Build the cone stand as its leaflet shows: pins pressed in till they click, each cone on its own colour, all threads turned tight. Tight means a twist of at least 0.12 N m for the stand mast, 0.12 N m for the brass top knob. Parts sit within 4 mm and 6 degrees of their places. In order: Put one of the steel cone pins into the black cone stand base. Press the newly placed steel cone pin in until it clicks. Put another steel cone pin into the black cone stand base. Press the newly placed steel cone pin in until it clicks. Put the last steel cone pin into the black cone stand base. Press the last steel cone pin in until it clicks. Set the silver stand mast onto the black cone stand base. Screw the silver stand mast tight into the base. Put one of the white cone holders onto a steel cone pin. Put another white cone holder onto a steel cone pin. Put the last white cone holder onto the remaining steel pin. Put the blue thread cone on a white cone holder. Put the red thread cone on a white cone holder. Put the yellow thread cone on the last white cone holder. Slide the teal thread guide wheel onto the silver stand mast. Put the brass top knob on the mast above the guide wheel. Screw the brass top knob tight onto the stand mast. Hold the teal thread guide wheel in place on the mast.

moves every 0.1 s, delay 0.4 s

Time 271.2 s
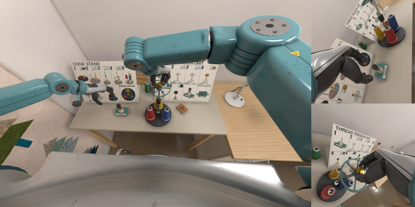C556 R508587337500600500575500566025t516527624i525566625m506566625e558526304 L433615336500600500430500429052t515487625i523420626m506419625e372548266 E503556

R501501500499448501500e543498488
R501500500499450501500
R501500501499454501500
R501502501499457501500i500499500
R500501502499460501500
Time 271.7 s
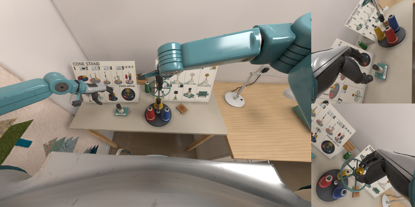C556 R508587337501600500487500599027t516526624i524567625m506568625e582524300 L433615336500600500430500429052t515487625i523420626m506419625e372548266 E503556

R500500502500463501500i500498500
R500499501500463500500e497513502
R501500501500461500500i500499500
R500500501500460500500
R500501501500456500500
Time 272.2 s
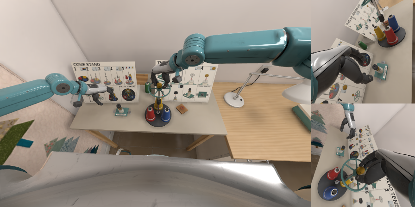C556 R508588337500600499414501550028t515526624i524568626m506568625e594527296 L433617336500600500430500429052t515487625i523420626m506419625e372549266 E503556

R500500501501450500500i500499499e461512512
R499500500500447500500
R499500501500446500500
R499500501500447500500
R500501501501449499500
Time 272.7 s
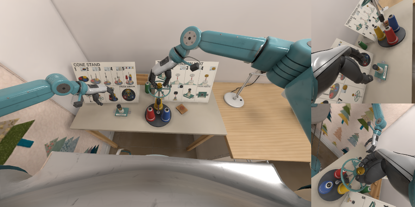C556 R509588338500600500403500477027t515526624i524568626m506568625e582537301 L433617336500600500430500429052t515487625i523420626m506419625e372549266 E503556

R500500500501464499500
R500499500501484499500
Ri500500501
hold
hold
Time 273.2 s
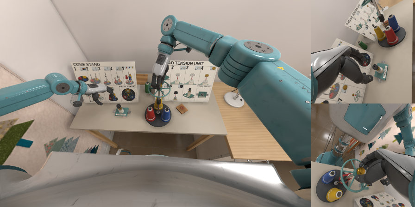C556 R508588338499600499461499408027t515526624i524567625m506568625e549537303 L433616336500600500430500429052t515487625i523420626m506419625e372549266 E503556

hold
hold
R500501500
hold
hold
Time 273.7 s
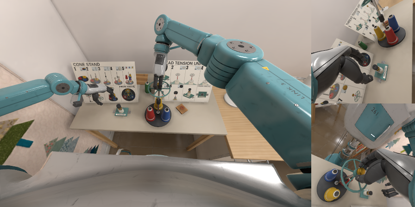C556 R508588338499600500468500405027t515526624i524567626m506568625e547536303 L433616336500600500430500429052t515487625i523420626m506419625e372549266 E503556

hold
Rt500504500i500495500m500496500
R500500500500502500500t500505500i500494500m500495500
R499500500500505500500t500505500i500493500m500498500
R500500500500508500500t500505500i500499499m500501499
R500500500500515500500t500504499i499496499m500497499e524498504
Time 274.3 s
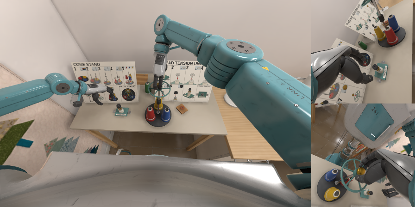C556 R508588338500600500468500405027t515526624i524567626m506568625e547536303 L433616336500600500430500429052t515487625i523420626m506419625e372549266 E503556

R500500501500531500500t501509497i498494498m500494498
R501500500500545500500i498493498
R502500499500551501500t501509497i498492497e567501496
R501500500500553501500t502511497i499491497m500494498
R501499500500553501500t502512497
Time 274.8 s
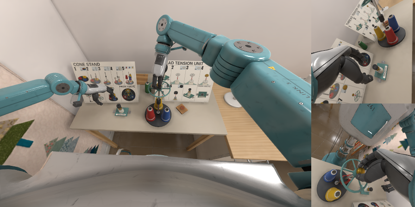C556 R508588338501600500450501413020t515530625i525564626m506566625e559536304 L433616336500600500430500429052t515487625i523420626m506419625e372549266 E503556

R501499500500551501500t503514496i498491498m500493498e543483487
R501499500500545501500e528474490
R501500500500540501500m499493497e515467493
R501500500500537501500i498490497
R501500500500535500500e501473496
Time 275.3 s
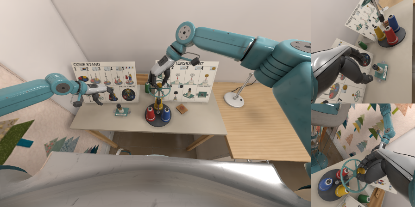C556 R508588337501600500402501479018t514531624i525563625m507564625e584535300 L433617336500600500430500429052t515487625i523420626m506419625e372549266 E503556

R501500499500534499500e500493499
R501500499500536499500e499515503
R501500500501543500500
R501500500501549500500
R500500500501552499500
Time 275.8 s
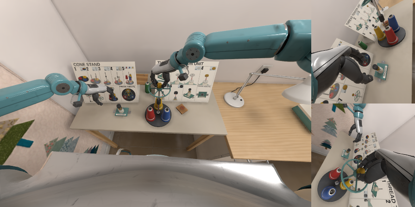C556 R508588337500600499417501556018t515531624i524563626m506564625e592520296 L433617336500600500430500429052t515487625i523420626m506419625e372549266 E503556

R500500500501553499500e459499513
R500500500501553499500
R500499500500553499500e452499508
R500499500500553499500
R500499500500553498500e453506502
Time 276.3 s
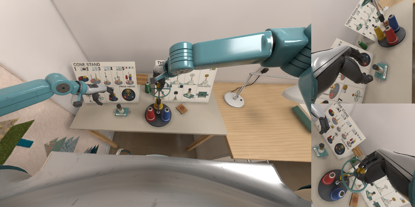C556 R508588337499600499486501599018t515531624i524563626m506565625e581525301 L433617336500600500430500429052t515487625i523420626m506419625e372549266 E503556

R500499500500552498500
R500499501500552499500
R500499500500552499500e461510495
R500499500500546499500e466498493
R499499500501526499500
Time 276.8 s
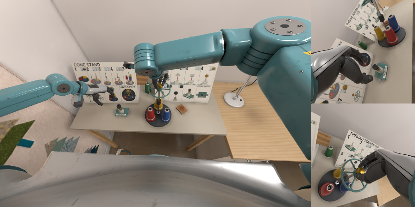C556 R507589337499600500574501567018t516531624i524563626m506564625e556528304 L433617336500600500430500429052t515487625i523420626m506419625e372549266 E503556

R500499500501508500500
hold
hold
R500499500500498500500t501509498i499494498m500496499
R500500499500493500500t500502500i500498500m500499500
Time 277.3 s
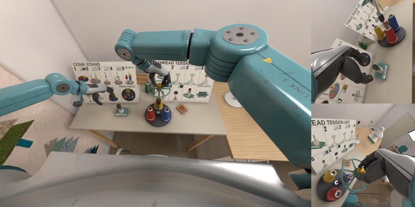C556 R507588337500600500600500502018t515531624i524563626m506564625e543529302 L433616336500600500430500429052t515487625i523420626m506419625e372549266 E503556

R500500499500476500500t500499500i500501500m500501500
R500500499500458500500t500499500i500501500m500502500e530495505
R501500499500449500500t500498500i500502500m500502500e537499506
R501500499500447500500t500498500i500502500m500503500
R501500499500447500500t500498500i499502500
